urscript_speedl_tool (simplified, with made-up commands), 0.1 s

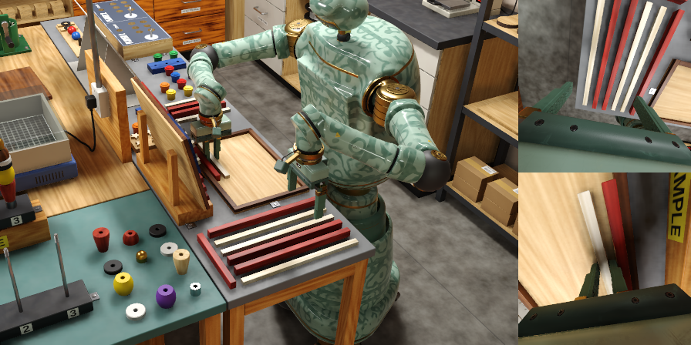R -106 1081 1628, 1 100 0, -89 1 -47, 20. L 140 944 1245, 1 100 1, -47 -1 88, 110. Base. Camera 1101, 2 57 82, 100 -3 0

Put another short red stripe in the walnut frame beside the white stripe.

right: speedl(in_tool([-0.001, 0.001, -0.035, 0.00, 0.00, 0.00]), a=5)
right: rq_move(186)
left: speedl(in_tool([0.000, 0.000, 0.000, 0.00, 0.00, 0.00]), a=5)
left: rq_move(0)
set_base([0.000, 0.000, 0.00])
